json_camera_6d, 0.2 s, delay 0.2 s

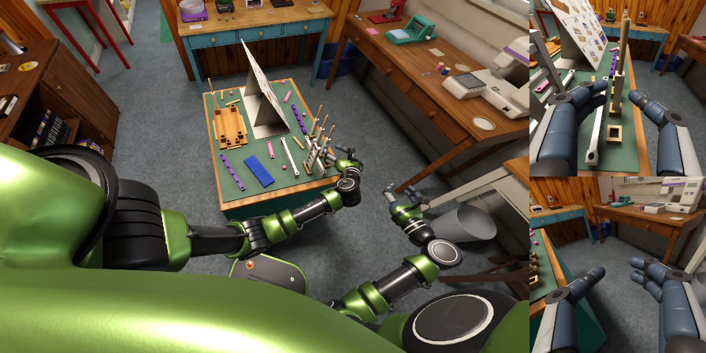R 489 44 664, 36 -65 67, 93 31 -20, 34, tips 0 -26 145, 12 25 146, -12 25 146. L 278 -115 760, -25 -66 71, 97 -23 13, 29, tips 0 24 145, 12 -22 147, -12 -22 147. Base. Camera 735, 0 -49 -87
{"right": {"position": [0.489, 0.044, 0.664], "rotation": [0.081, -0.695, -0.714, 0.928, 0.314, -0.201], "gripper": 0.034, "thumb": [0.000, -0.026, 0.145], "index": [0.012, 0.025, 0.146], "middle": [-0.012, 0.025, 0.146]}, "left": {"position": [0.278, -0.115, 0.760], "rotation": [-0.079, -0.713, -0.696, 0.965, -0.229, 0.126], "gripper": 0.029, "thumb": [0.000, 0.024, 0.145], "index": [0.012, -0.022, 0.147], "middle": [-0.012, -0.022, 0.147]}, "base": [0.000, 0.000, 0.000]}

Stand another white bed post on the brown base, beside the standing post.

{"right": {"position": [0.489, 0.044, 0.664], "rotation": [0.080, -0.696, -0.714, 0.928, 0.314, -0.202], "gripper": 0.034, "thumb": [0.000, -0.026, 0.145], "index": [0.012, 0.025, 0.147], "middle": [-0.012, 0.025, 0.147]}, "left": {"position": [0.266, -0.147, 0.794], "rotation": [-0.078, -0.720, -0.689, 0.964, -0.230, 0.131], "gripper": 0.024, "thumb": [0.000, 0.022, 0.146], "index": [0.012, -0.021, 0.146], "middle": [-0.012, -0.021, 0.147]}, "base": [0.000, 0.000, 0.000]}
